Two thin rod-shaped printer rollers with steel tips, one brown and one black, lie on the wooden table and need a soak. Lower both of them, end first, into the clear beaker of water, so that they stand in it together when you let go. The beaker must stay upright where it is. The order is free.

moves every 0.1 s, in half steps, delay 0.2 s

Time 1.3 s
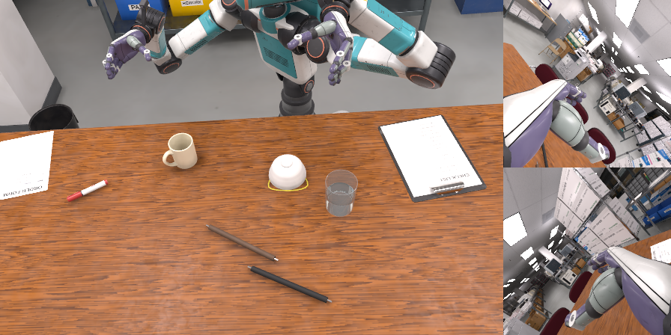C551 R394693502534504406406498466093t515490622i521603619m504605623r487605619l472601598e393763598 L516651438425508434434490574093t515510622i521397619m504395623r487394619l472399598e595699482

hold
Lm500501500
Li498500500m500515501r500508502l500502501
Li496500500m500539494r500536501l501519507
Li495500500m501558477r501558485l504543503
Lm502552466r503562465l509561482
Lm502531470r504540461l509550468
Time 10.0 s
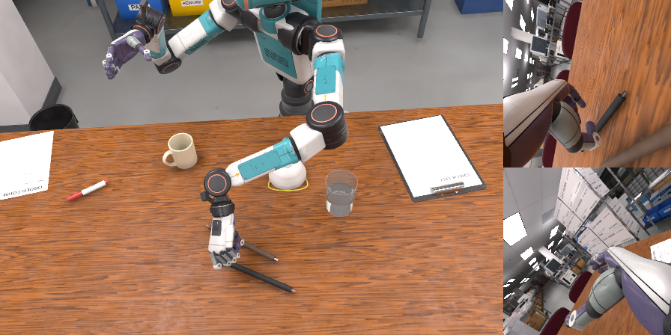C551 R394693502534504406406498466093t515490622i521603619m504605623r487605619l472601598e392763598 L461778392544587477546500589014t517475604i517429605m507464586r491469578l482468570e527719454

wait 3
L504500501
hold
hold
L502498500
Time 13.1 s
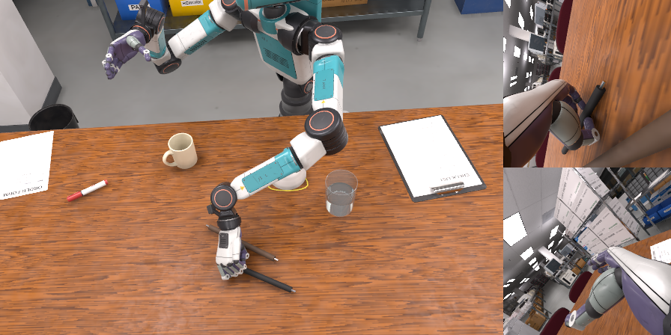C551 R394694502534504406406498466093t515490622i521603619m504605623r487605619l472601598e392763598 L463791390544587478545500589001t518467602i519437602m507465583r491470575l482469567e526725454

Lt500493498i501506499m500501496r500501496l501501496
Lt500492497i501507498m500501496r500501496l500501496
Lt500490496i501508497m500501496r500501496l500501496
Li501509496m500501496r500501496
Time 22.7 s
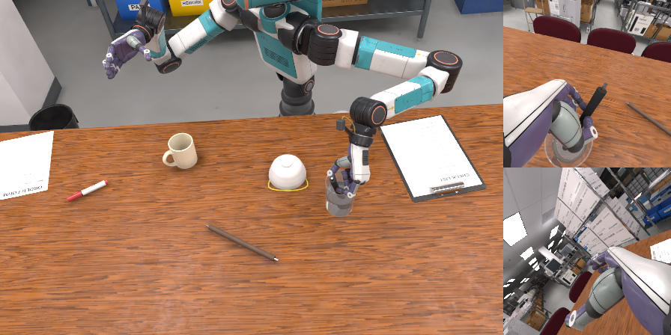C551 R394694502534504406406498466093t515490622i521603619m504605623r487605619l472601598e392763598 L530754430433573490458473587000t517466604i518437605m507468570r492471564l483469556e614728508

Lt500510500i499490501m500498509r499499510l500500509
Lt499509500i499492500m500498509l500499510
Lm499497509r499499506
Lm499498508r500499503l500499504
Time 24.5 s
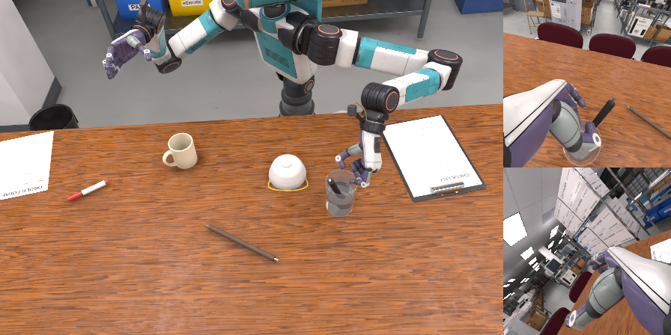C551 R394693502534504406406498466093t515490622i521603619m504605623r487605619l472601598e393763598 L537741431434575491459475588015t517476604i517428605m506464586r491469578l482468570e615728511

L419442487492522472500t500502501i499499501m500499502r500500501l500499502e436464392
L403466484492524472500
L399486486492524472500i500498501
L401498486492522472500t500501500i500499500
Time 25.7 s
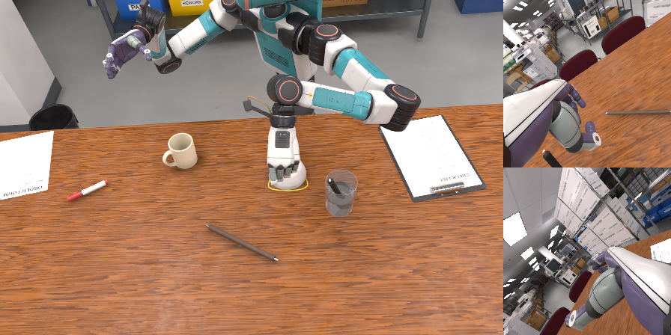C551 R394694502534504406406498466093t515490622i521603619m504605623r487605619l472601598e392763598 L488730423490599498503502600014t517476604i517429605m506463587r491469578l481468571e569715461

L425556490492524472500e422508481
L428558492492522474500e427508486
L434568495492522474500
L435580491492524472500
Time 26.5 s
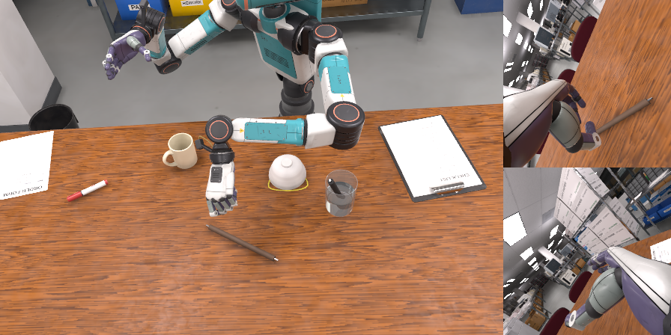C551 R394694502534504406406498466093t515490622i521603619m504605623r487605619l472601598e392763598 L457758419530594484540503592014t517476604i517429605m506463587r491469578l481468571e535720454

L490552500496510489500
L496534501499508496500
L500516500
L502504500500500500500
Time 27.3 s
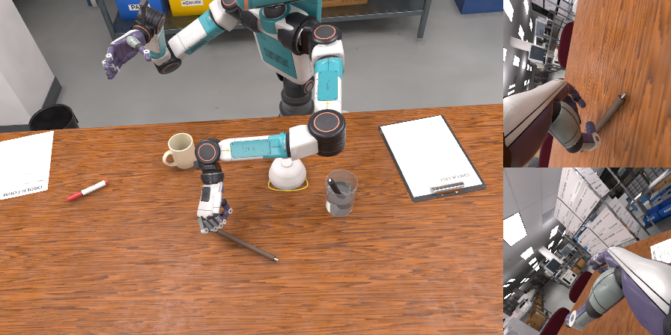C551 R394694502534504406406498466093t515490622i521603619m504605623r487605619l472601598e392763598 L451777418541588476552500586014t517476604i517429605m506463587r491469578l481468571e527726454

L509522495
L511532496498500500500
L509538497
R500500500 L504542499
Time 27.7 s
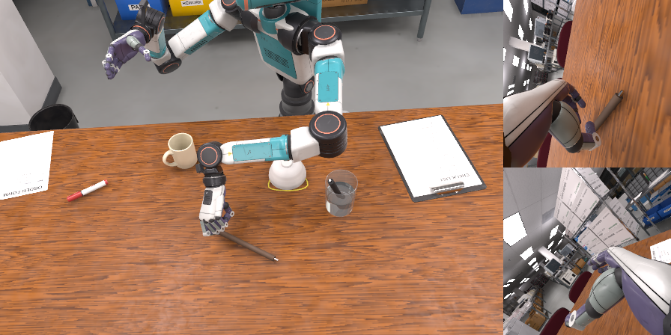C551 R394693503534504406406498466093t515490622i521603619m504605623r487605619l472601598e392763598 L453781417541588475552500586014t517476604i517429605m506463587r491469578l481468571e528729454

R500498498 L505534497
R502498500 L504526499
L502518500e496502501
L500512502
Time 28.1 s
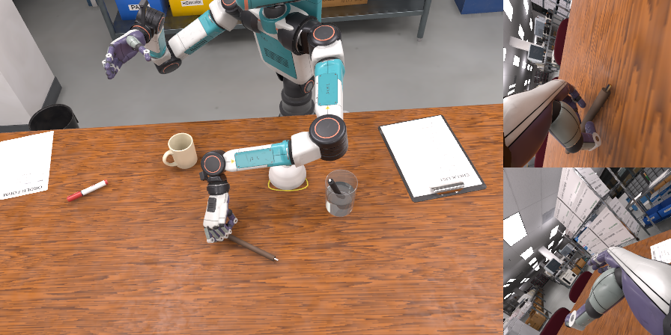C551 R394693502534504406406498466093t515490622i521603619m504605623r487605619l472601598e392763598 L454789416541588475552500586014t517476604i517429605m506463587r491469578l481468571e528732455

L500504500
L500502500
hold
Lt500496500i500503501
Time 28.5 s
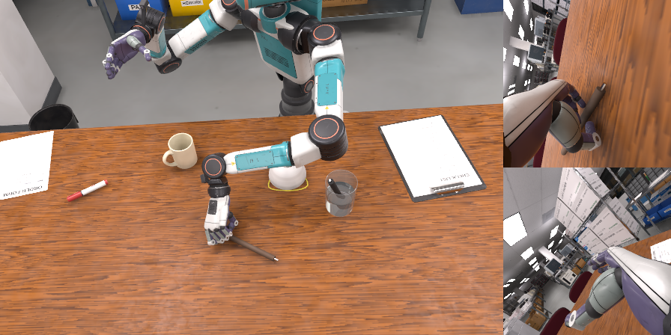C551 R394694502534504406406498466093t515490622i521603619m504605623r487605619l472601598e393763598 L453791416541588475552500586014t517476604i517430605m506463587r491469578l481468571e528732455

Lt501495500i501504500
Li501505500
Li501505500
R500498500 Lt500498500i500505500
Li501505500
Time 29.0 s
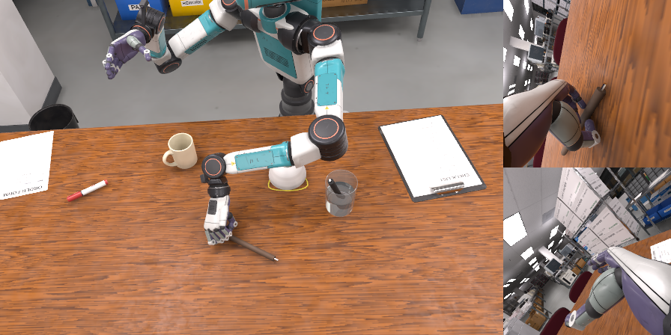C551 R394694502534504406406498466093t515490622i521603619m504605623r487605619l472601598e393763598 L453791416541588475552500586008t518471604i518432605m506463587r491469578l481468571e528732455

Lt500498500i501505499
Lt500497500i501505499
Lt500497500i500505499
Lt500499500i500502500
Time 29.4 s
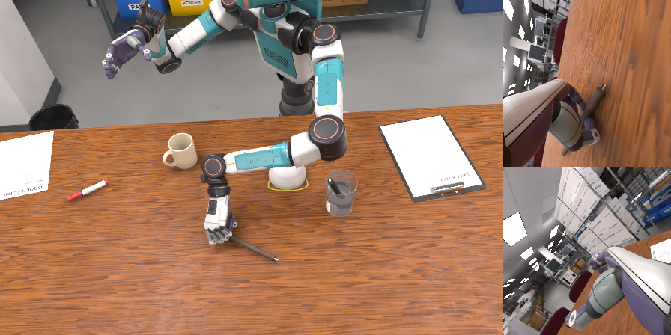C551 R394693502534504406406498466093t515490622i521603619m504605623r487605619l472601598e392763598 L453791416541588475552500586003t518469604i519438605m506463587r491469578l481468571e528732455

Lt500498498i500503498m500501499r500500498l501500499
Lt501493496i502506496m500502496r500501496l501501496
Lt501490494i502509494l502501496
Lt501491495m500502496r500501496l502501496
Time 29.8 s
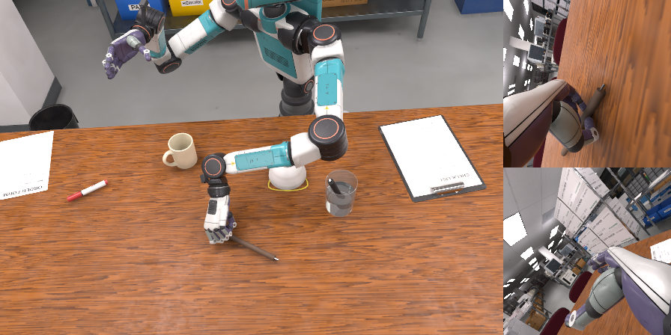C551 R394693502534504406406498466093t515490622i521603619m504605623r487605619l472601598e392763598 L453791417541588475552500586001t518468605i519440604m506464586r491469578l482468570e528732455

Lt500490495i501510495m500502496r500501496l502500496
R500500500 L500500500t500494497i501507497m500502496r500501496l501500496
R500500502 L498500500t500497498i501505498m500501496r500501496l501501496
L498500500t500496497i501506497m500501496r500501496l501501496
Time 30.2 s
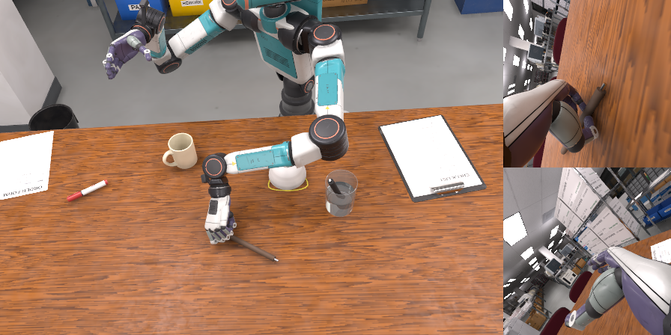C551 R394693502534504406406498466093t515490622i521603619m504605623r487605619l472601598e393763598 L454791417541588475552500586000t518466604i519441603m507466582r492470574l483469565e528732455

Lt500495496i501508496m500501496r500501496l501500496
L500496500502500502500t500493496i502509496m500501496r500501496
L502490500503500505500t500492495i502510495m500501496r500501496l500500498
L504482499505500509500t500493496i502509495m500501496r500500496l500500498
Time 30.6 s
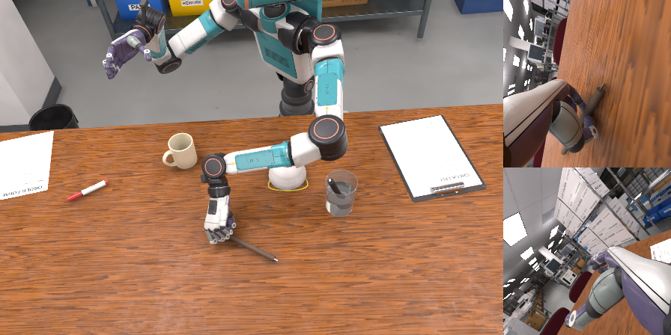C551 R394694502534504406406498466093t515490622i521603619m504605623r487605619l472601598e393763598 L453791417541588475552500586000t518466604i519441604m507468576r492471569l484469559e528732455

L502476500506500513500t500497497i501506497
L504470499511500518500i501505497m500499498
R500498500 L507460497515500523500r500499498l500500501
L509454493516498527500m500499499
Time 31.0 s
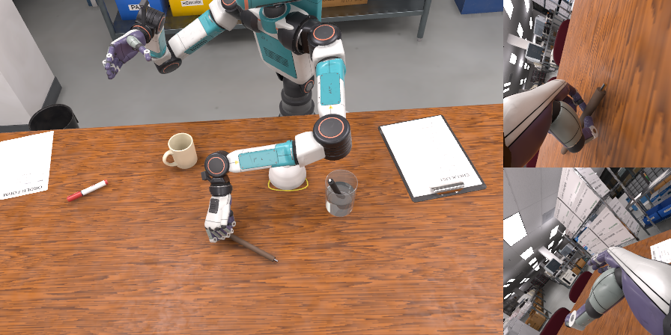C551 R394694502534504406406498466093t515490622i521603619m504605623r487605619l472601598e392763598 L454788417535591478552500586000t518466604i519441604m507469572r492472566l483469557e531731454

L511450492518498529500r500499498
L514450490520500530500
L518452489519500531500
L520456487519498531500
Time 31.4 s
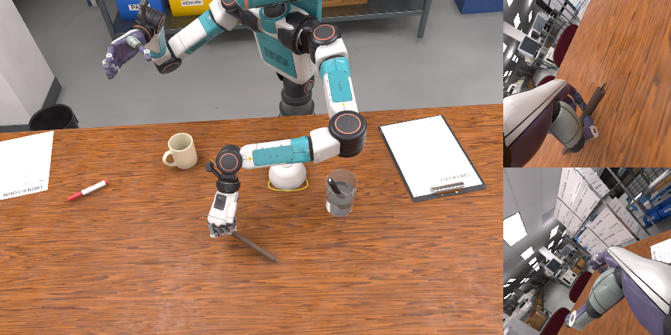C551 R394693502534504406406498466093t515490622i521603619m504605623r487605619l472601598e392763598 L455779416517598490551500586000t518465604i519440604m507468571r492471565l483469557e542728454

L523458485519498531500e553486509
L525458484517498531500
L529460482517498531500i501507497
L531464483519498531500t499498498i500506497
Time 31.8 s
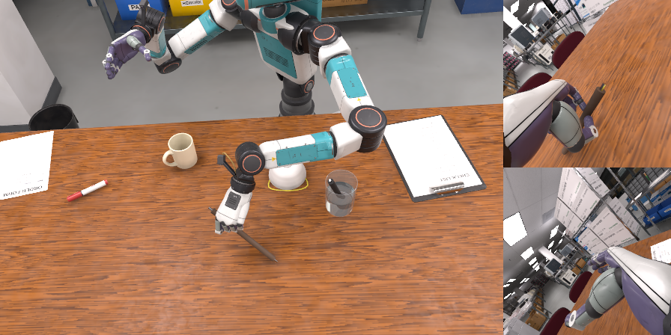C551 R394693502534504406406498466093t515490622i521603619m504605623r487605619l472601598e392763598 L458769413493600504550500586000t518465604i519440604m507468571r492471565l483469557e554726456

L533466481519500531500t499497498
L536466479517500531500t500498498i501506497
L538466480517498533500
L541456482515498533500
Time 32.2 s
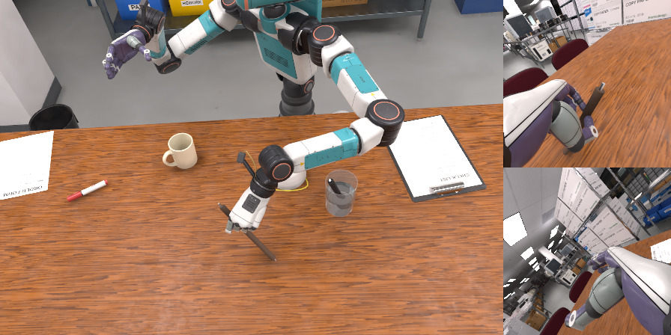C551 R394693502534504406406498466093t515490622i521603619m504605623r487605619l472601598e392763598 L465760409466592519550500587000t518466604i519440604m507468571r492471565l483469557e567725460

L545442487513498533500
L550428494511498532500
L552420504507498530500
R500500500 L552416517504500523500
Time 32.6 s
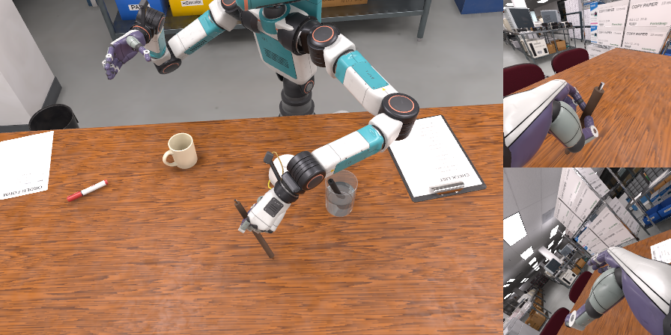C551 R394693502534504406406498466093t515490622i521603619m504605623r487605619l472601598e392763598 L473748406444578528548503588000t518466604i519440604m507468571r492471565l483469557e577723465

R500500500 L552414527501500518500
L551416535498500514500t499497498i501507497
L550420543496500510500
L550426551495500507500t499496497i501508496
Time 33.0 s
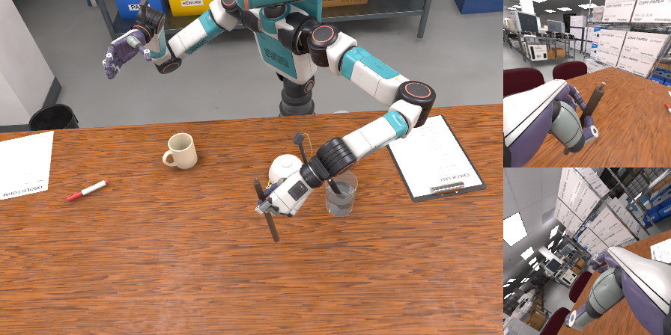C551 R394693502534504406406498466093t515490622i521603619m504605623r487605619l472601598e392763598 L483732409433568529546508588000t518466604i519440604m507468571r492471565l483469557e586720471

L553430557493498505500t500495496i501508495
L556436564493500503500t500494496i501509495m500500499r500500498e552494555
L558444566493500503500t501493495i502510494l501500500
L562452567493500503500t500492495i502511494
